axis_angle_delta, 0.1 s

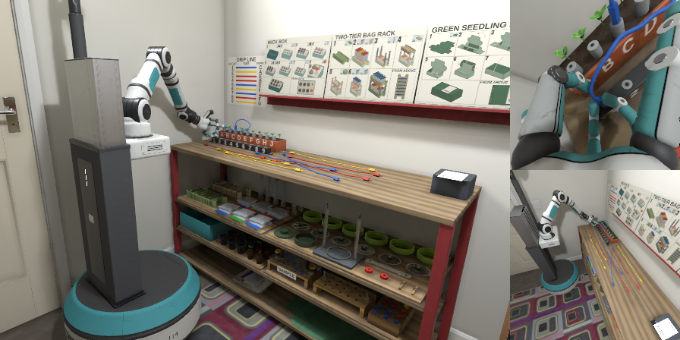R 733 241 847, 82 -27 -51, -51 7 -86, 20, tips 0 -19 133, 113 -37 129, 12 13 131, -12 13 132, -113 -37 129. Base. Camera -622 -1312 1173, 71 65 -27, 68 -74 2

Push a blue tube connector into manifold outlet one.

position: -0.1 0.0 -0.5; rotation: -0.38 0.92 0.08 0.3; gripper: 2.2; thumb: 0.0 0.0 0.0; index: 0.0 0.0 0.0; middle: -2.5 0.3 -1.0; ring: 2.4 0.7 -0.9; little: 0.0 0.0 0.0
base: 0.0 0.0 0.0
